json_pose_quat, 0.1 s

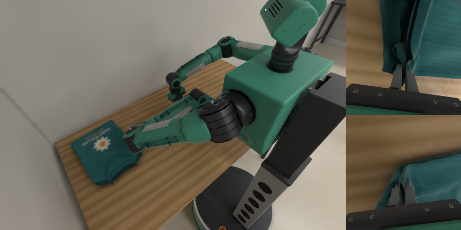R 552 32 66, 0 -17 -99, 0 -99 17, 8. L 351 37 68, 1 -15 -99, -1 -99 15, 7. Base. Camera -149 592 884, 57 -41 -72, -62 -78 -5
{"right": {"position": [0.552, 0.032, 0.066], "rotation": [0.083, 0.997, 0.001, -0.001], "gripper": 0.008}, "left": {"position": [0.351, 0.037, 0.068], "rotation": [0.077, 0.997, -0.004, 0.006], "gripper": 0.007}, "base": [0.000, 0.000, 0.000]}

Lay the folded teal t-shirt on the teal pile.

{"right": {"position": [0.551, 0.022, 0.086], "rotation": [0.076, 0.997, 0.001, -0.003], "gripper": 0.004}, "left": {"position": [0.351, 0.028, 0.088], "rotation": [0.070, 0.997, -0.005, 0.006], "gripper": 0.004}}
